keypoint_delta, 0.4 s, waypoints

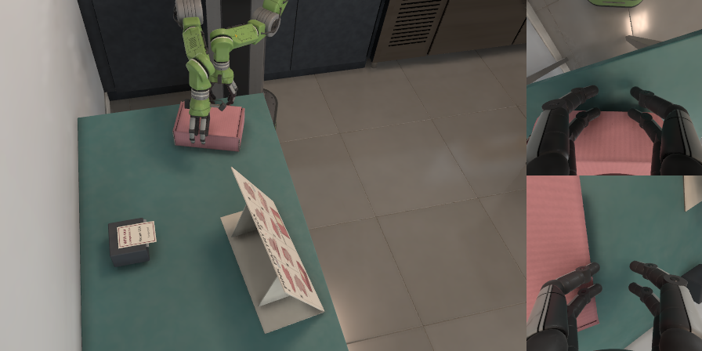R -169 1330 1161, -4 93 -37, -9 -37 -92, 42, tips 18 -28 146, 18 30 146, -18 30 147, -18 -27 146. L -107 1389 1404, -2 98 -19, 100 0 -9, 45, tips 18 30 146, 18 -31 147, -18 -29 146, -18 29 146. Base. Camera 1428, 3 80 60, 100 -4 0

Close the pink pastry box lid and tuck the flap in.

R500504500500503504499499495t501495501i500500500m500500500r500494501 L498522480497502515506503514i500500500m500498501r500501501 B500500500
